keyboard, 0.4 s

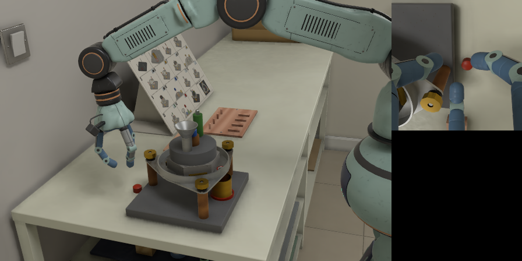R -202 521 996, 13 99 -8, -62 14 77, 36, tips 0 -26 146, 23 13 147, -22 13 147. Base. Camera 647, -2 41 91, 100 5 0

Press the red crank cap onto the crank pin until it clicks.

> a1 f47 w33 i1 e16 l3
